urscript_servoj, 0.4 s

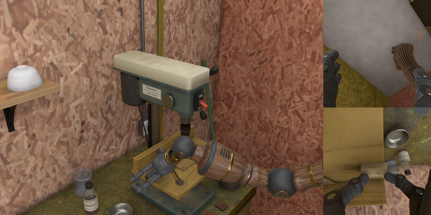R joints 42 24 69 -2 -81 -57, 734 -547 239, 44 -43 -79, 70 71 0, 26, tips 0 -24 144, 23 95 136, 0 20 145, -23 95 136. L joints -5 138 63 -44 105 -109, 424 602 682, 0 0 -100, 0 -100 0, 126, tips 0 76 145, 23 -74 147, 0 -74 147, -23 -74 147. Torso joints 930. Camera 726 415 975, -2 -90 -43, -100 2 0
servoj([0.7270, 0.4242, 1.2092, -0.0319, -1.4077, -0.9981]) # right
rq_move(202) # right
set_thumb([0.000, -0.024, 0.144]) # right
set_index([0.023, 0.095, 0.136]) # right
set_middle([0.000, 0.020, 0.145]) # right
set_ring([-0.023, 0.095, 0.136]) # right
servoj([-0.0892, 2.4044, 1.0914, -0.7663, 1.8356, -1.8974]) # left
rq_move(0) # left
set_thumb([0.000, 0.076, 0.145]) # left
set_index([0.023, -0.074, 0.147]) # left
set_middle([0.000, -0.074, 0.147]) # left
set_ring([-0.023, -0.074, 0.147]) # left
set_torso([0.930])

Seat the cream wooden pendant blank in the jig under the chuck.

servoj([0.6907, 0.4821, 1.2839, 0.0343, -1.4396, -1.0036]) # right
rq_move(232) # right
set_thumb([0.000, -0.019, 0.143]) # right
set_index([0.023, 0.096, 0.135]) # right
set_middle([0.000, 0.014, 0.143]) # right
set_ring([-0.023, 0.096, 0.135]) # right
servoj([-0.0818, 2.4034, 1.0972, -0.7689, 1.8369, -1.8955]) # left
